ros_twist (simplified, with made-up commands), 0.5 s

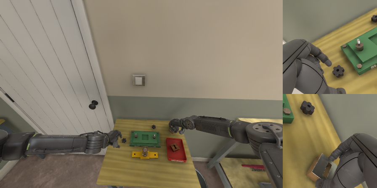R 594 -214 21, 0 0 -100, 81 58 0, 21, tips 13 16 104, 12 62 105, 6 37 56, -8 33 51, -17 33 46. L 447 144 96, 0 -31 -95, -100 1 0, 30, tips 13 -10 104, 13 -68 105, 6 -37 63, -8 -34 55, -18 -33 50. Base. Camera 142 3 673, 81 3 -59, 4 -100 0

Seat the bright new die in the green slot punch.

right_twist: {linear: {x: -0.007, y: 0.018, z: 0.133}, angular: {x: 0.00, y: 0.00, z: -0.26}}
right_gripper: {position: 0.006}
right_thumb: {thumb_x: 0.000, thumb_y: 0.000, thumb_z: 0.000}
right_index: {index_x: 0.000, index_y: 0.000, index_z: 0.000}
right_middle: {middle_x: 0.000, middle_y: 0.002, middle_z: -0.002}
right_ring: {ring_x: 0.001, ring_y: 0.002, ring_z: -0.003}
right_little: {little_x: 0.000, little_y: 0.000, little_z: 0.000}
left_twist: {linear: {x: 0.000, y: 0.000, z: 0.000}, angular: {x: 0.00, y: 0.00, z: 0.00}}
left_gripper: {position: 0.030}
left_thumb: {thumb_x: 0.000, thumb_y: 0.000, thumb_z: 0.000}
left_index: {index_x: 0.000, index_y: 0.000, index_z: 0.000}
left_middle: {middle_x: 0.000, middle_y: 0.000, middle_z: 0.000}
left_ring: {ring_x: 0.000, ring_y: 0.000, ring_z: 0.000}
left_little: {little_x: 0.000, little_y: 0.000, little_z: 0.000}
cmd_vel: {linear: {x: 0.000, y: 0.000}, angular: {z: 0.000}}
